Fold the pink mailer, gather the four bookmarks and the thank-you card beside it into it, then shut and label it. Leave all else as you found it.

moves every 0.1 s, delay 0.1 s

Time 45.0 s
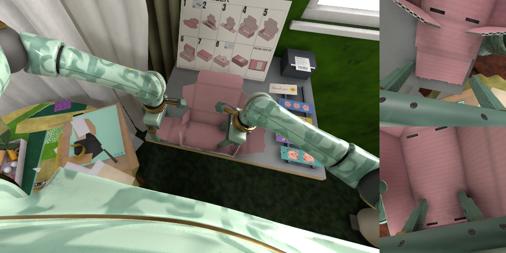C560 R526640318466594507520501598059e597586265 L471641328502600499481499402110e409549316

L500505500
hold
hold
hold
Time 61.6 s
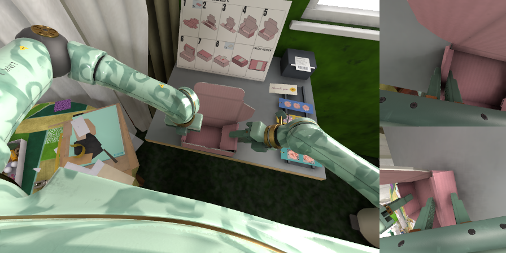C560 R536633315444577532577562485031e614584243 L495637324504598521598500481009e427554320

R500508500496500480500
R498508501496500477500
R498508501495501476500
R498508501495501476504
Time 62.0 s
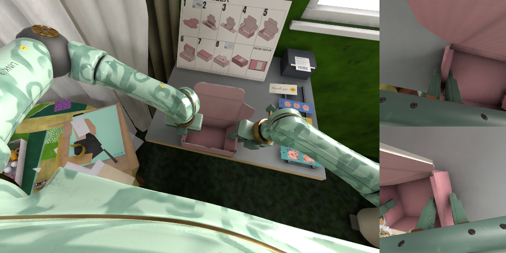C560 R536636315472592526592534482027e607585254 L495637324504598521598500481009e427554320

R498508501495500477500
R499507501496500479500
R502503500497500484500
R504500500498500490493
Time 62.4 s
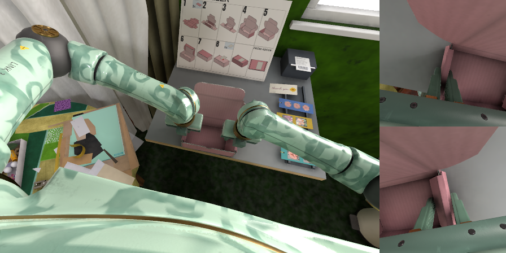C561 R536639315500598521598504480031e597585265 L495637323504598521598500480009e427554320

R505498499
R504498499500500499490
R504497499500500500493
R503498499500500499495
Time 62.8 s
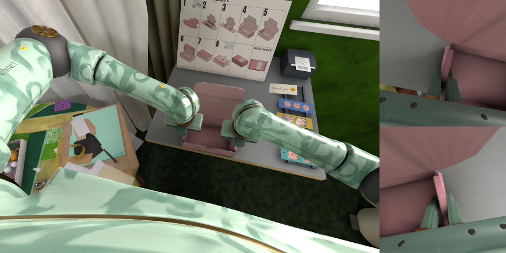C561 R537638315504598520598501480018e597585266 L495637324505598520598499481009e427554320

R502498499500500499494
R502499499500500500496
R501501500500500500497
R501504500
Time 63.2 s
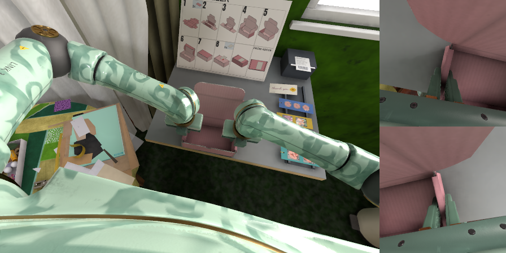C561 R538638315504598520598500480009e598584265 L495637324505598521598500481009e427554320

R500506499
R500509499
R500511499
R500511499
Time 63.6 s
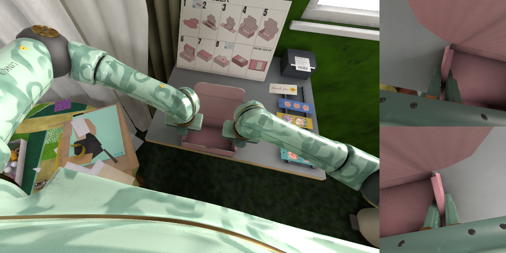C560 R538640315504598521598500480009e597585265 L495637324504598521598500481009e427554321

R500509499
hold
hold
hold
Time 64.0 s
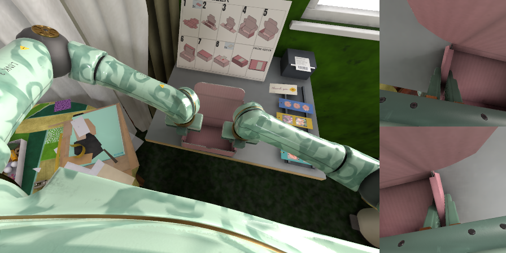C560 R538641315504598520598500480009e597586265 L495637324504598521598500481009e427554320

hold
R500501499500500500512
R500496499
R500482500
R500469500
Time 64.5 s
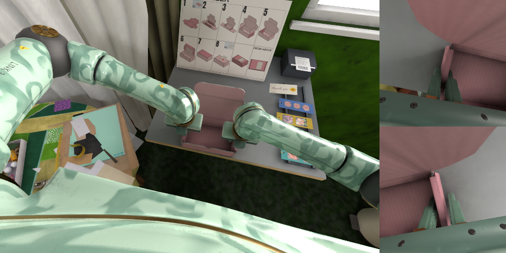C561 R538637315504598520598500480021e598584265 L495637324504598521598500480009e427554320

R500466500
R501469500
R506481498
R511494497
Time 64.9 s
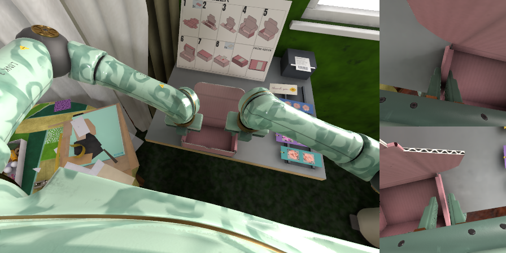C561 R539626314504598521598500480021e600579268 L495637324504598521598500480009e427554320

R508504498
R503510499
R500511499
R500509500
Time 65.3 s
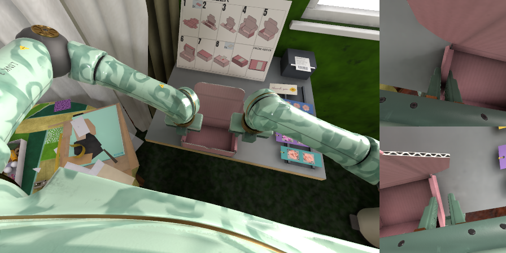C560 R541628314504598521598500480021e602580267 L495637324504598521598500480009e427554320

hold
R501509500499500499500
hold
hold
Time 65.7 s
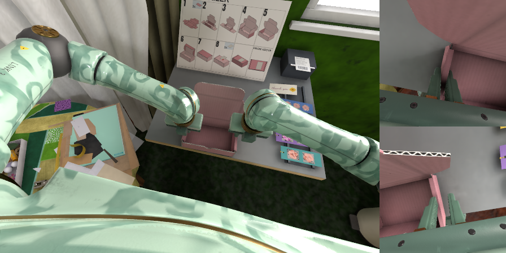C560 R541628314503598521598501481021e602580267 L495637324504598521598500481009e427554321

R506497498498495498500
R513487495497488497540
R520486492496477497540
R525491489494468496540 L501500500
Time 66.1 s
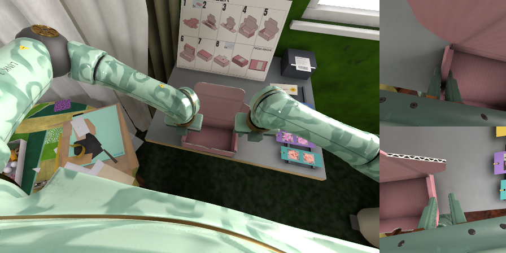C561 R546624312502598517600498500055e607576265 L495637323504598521598500480009e427553320

R528495487493464495511 L507500500
R528497484493463495500 L514500501
R531500474494466496500e523494471 L518500502500501500500
R534503462495469498500 L518500502
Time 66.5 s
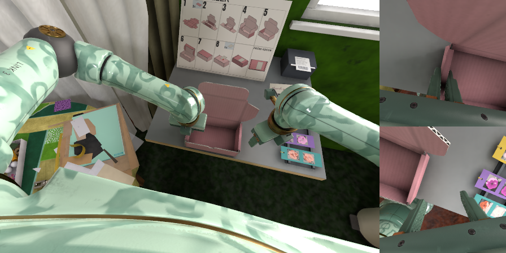C561 R559623304502599510585493552066e617572256 L500637324504598521598500480009e432554321

R535505455496472499500 L516500501500501500500
R535505453496473499500 L513500501
R534505452496472499500 L508500501500501500500
R534505453496472499500
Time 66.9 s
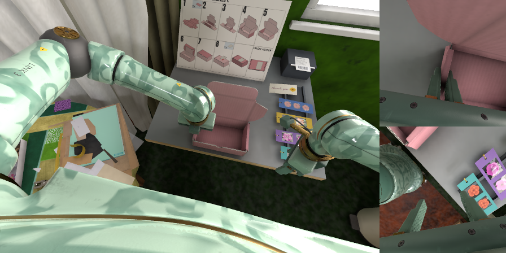C561 R575625285500600505556496583066e629564234 L505637325505598521598500479009e437555321

R533505454496474499500
R530506459496476499500 L499500500
R521513470497482499500
R512518483498490500500
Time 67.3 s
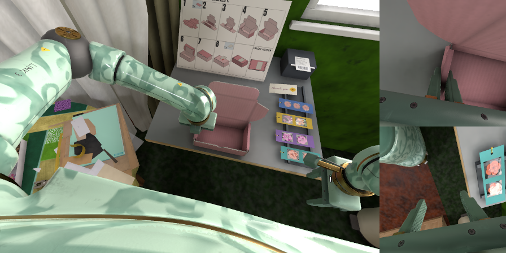C560 R587629268500600501524499597066e634552218 L506637325505598521598500479009e437555321

R506513493499496500500
hold
hold
hold
B501500500
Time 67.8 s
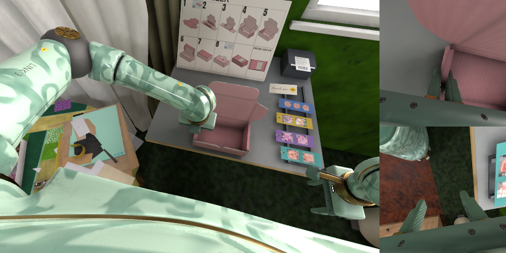C561 R589632267500600500521500598066e634552216 L506637325505598521598500479009e437555321

B504500500
B509500500
B514500500
B519500500
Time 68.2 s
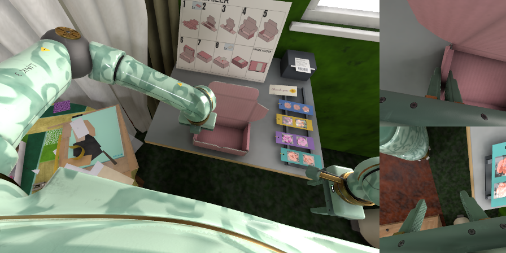C561 R589632267500600500521500598066e634552216 L506637325505598521598500479009e437555321

B523500501
B527500501
B528500501
B528500500
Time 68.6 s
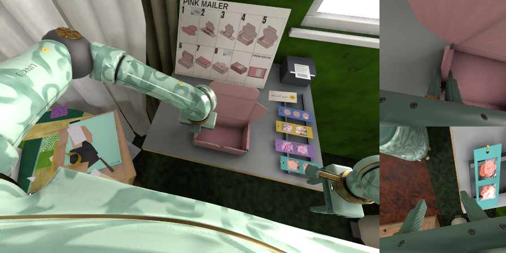C560 R589633268500600500521500598066e635553219 L506637327504598521598500479009e437556323

R500501500 B528500500
B526500500
B524500500
B523500501
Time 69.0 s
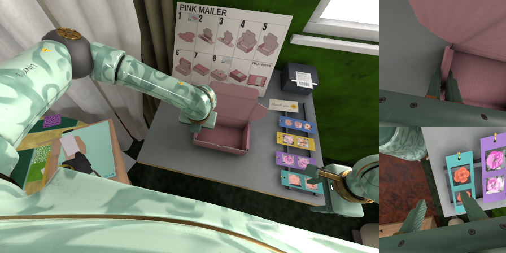C560 R589633268500600500521500598066e635553219 L506637327505598521598500479009e437556323

B520500501
B516500500
B511500500
B507500500
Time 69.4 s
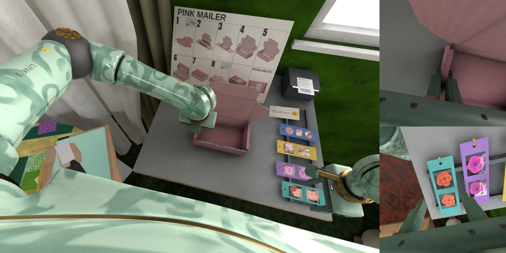C560 R589633268500600500521500598066e635553219 L506637327505598520598500479009e437556323

hold
hold
hold
R499511502500501500494 L500501501500500500521
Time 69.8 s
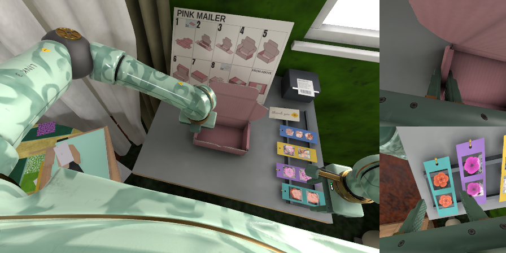C560 R589632268500600500521500598066e635553220 L506637327505598521598500479009e437556323

R498521503
R498521502500501500500
R500515501 L501499501
R500509501 L501486501
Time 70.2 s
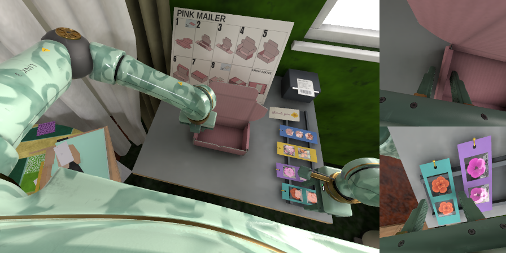C560 R589640269500600500523500597060e633558221 L506636327505598521598500479030e437555323

R500504500500500500487 L501472501500501500500
L500471501499509500500
R501500501 L500478499498518500530
R500495502 L499487498498526499500
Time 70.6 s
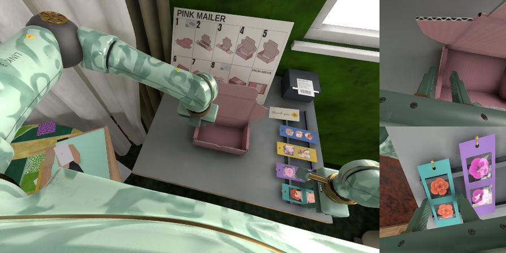C560 R589641269500600500523500597049e633558221 L506625327508598519594499466032e434548325

R500489502500500500496 L499495498498532499500
R501480503 L499499498498535499500
R501475505 L500500498498532498500
R501483504499500500500 L500501499498520499500
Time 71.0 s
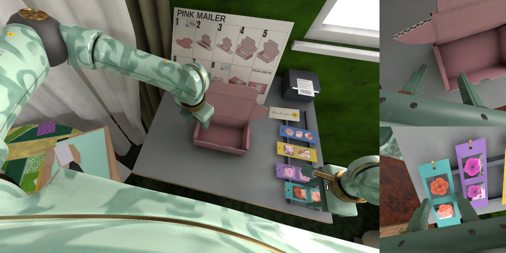C560 R589632270500600501523499597049e635554220 L506622325517598511567496426060e427549324

hold
hold
hold
L500501501
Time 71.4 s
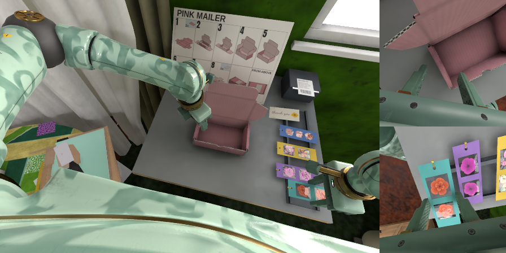C560 R589631270500600500523500597049e635553220 L506622325518598509562496422060e427549324

hold
R500502502 L500502502
R501503503
L500503502
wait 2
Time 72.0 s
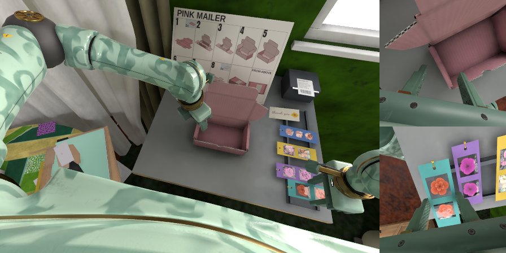C560 R589631270500600500523500597049e635554220 L505623325518598509562496422060e427549324

hold
R493498520501500500500 L501502500500515498500
R485494540 L501503500501529496500
R480491554501500499500 L500505502502533495500
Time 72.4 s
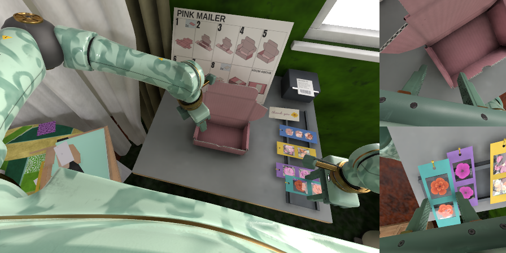C560 R586630278500600501522499597049e633559227 L506623325522597506544495410060e424550323

R478490560502499499500 L500506502502534494500
R478490562503499499500 L500506501503532494500
R475491560503499499500 L500506501503529494500
R464493551 L500506501502525495500
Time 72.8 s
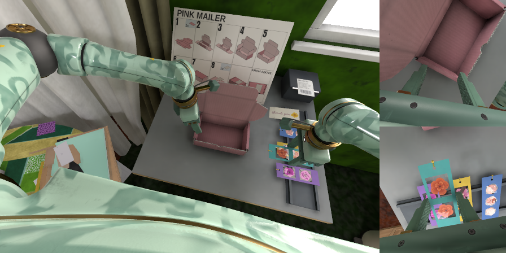C560 R575625303501600503521497598049e623569250 L506625325531595497497498400060e420554321

R452496540502500500500 L501506501501520496500
R444499527 L500509501501511498500
R438501518 L500512501
R436502515501500500500 L500512501
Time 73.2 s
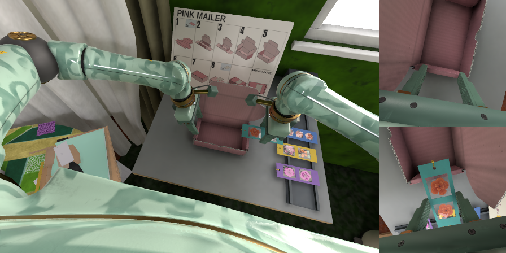C560 R551623316501600505521495598049e607573270 L506628325533594493479500402060e419557320

R438504515 L500510501
R450516515 L500509501
R464530515
R482539511
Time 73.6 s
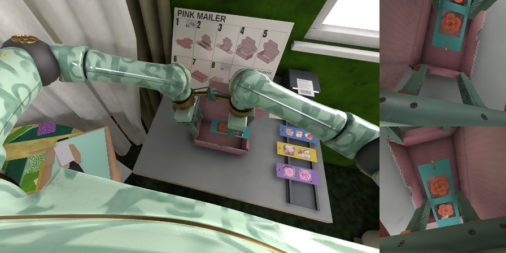C560 R529629321502600504521496598049e589578281 L506628325534594493479501402059e419557320

R496541506
R501531503
R502518502
R502508501
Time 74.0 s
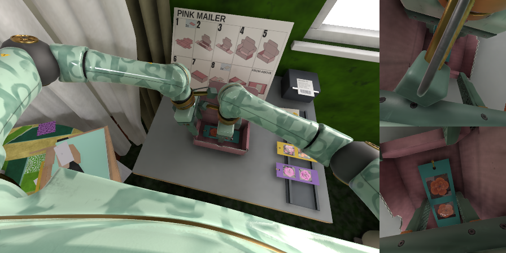C560 R527641323501600505521495598049e585583278 L506628325534594493479501402059e419557320

R502504501500500500514
R501503502500500500510
hold
hold
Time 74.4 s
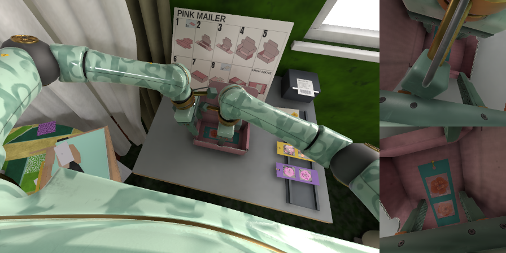C560 R528642322501600505521495598060e585584278 L506628325534594493479501402059e419557320

R501499502
R505479499
R511459496
R526460491
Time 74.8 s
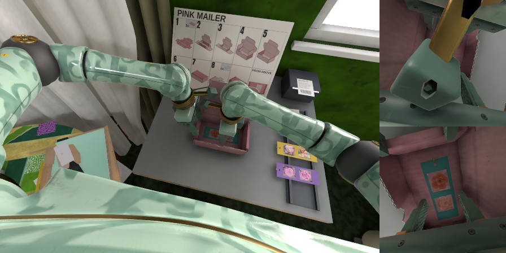C560 R530632321501600506521494598059e590579279 L506628325534594493479501402059e419557320

R542471487499500500506e541483485
R555487486498500500500e545489473
R561498487498500500500e545491465
R563503486498500500500e542491460
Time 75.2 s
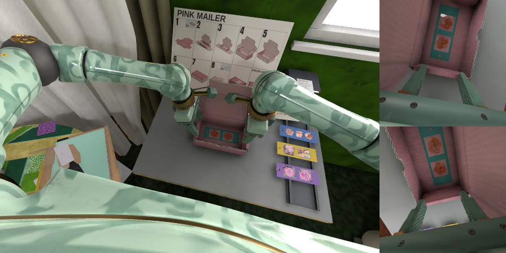C560 R552624315501600505521495598065e608574269 L506628325534594493479501402059e419557320

R561505483498500500500
R555509474498500500500
R548514464497500500500
R540516459
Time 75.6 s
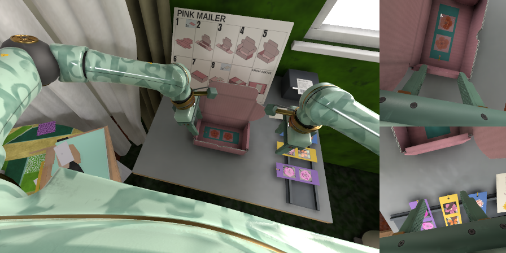C560 R576627304500600503521497598065e623570250 L506628325534594493479501402059e419557320

R533516459498500500500
R526514465498500500500
R520512472498500501500
R512508484
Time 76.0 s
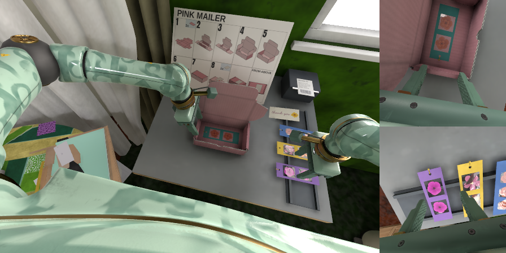C560 R588632288500600501521499598065e631564233 L506628325534594493479501402059e419557320

R504504497499500500500
R500502502
hold
R501503502499500500503
